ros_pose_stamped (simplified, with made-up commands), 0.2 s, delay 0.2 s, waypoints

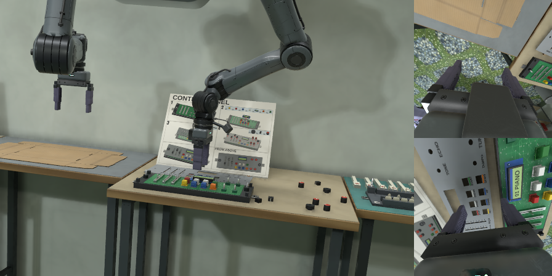R 273 -137 61, 0 0 -100, -99 16 0, 78. L 253 300 216, 0 0 -100, 0 -100 0, 94. Base. Camera -1247 -235 401, 99 5 -16, 7 -99 8
right_pose: {position: {x: 0.2726, y: -0.1374, z: 0.0613}, orientation: {x: 0.647, y: -0.763, z: 0.000, w: 0.002}}
right_gripper: {position: 0.0778}
left_pose: {position: {x: 0.2533, y: 0.2999, z: 0.2156}, orientation: {x: -1.000, y: 0.000, z: 0.000, w: 0.000}}
left_gripper: {position: 0.0940}
base: {forward: 0.0000, left: 0.0000, turn_left: 0.000}

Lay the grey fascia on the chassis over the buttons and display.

right_pose: {position: {x: 0.2943, y: -0.1319, z: 0.0453}, orientation: {x: 0.644, y: -0.765, z: -0.001, w: 0.001}}
right_gripper: {position: 0.0936}
left_pose: {position: {x: 0.2528, y: 0.2996, z: 0.2154}, orientation: {x: -1.000, y: 0.000, z: 0.000, w: 0.000}}
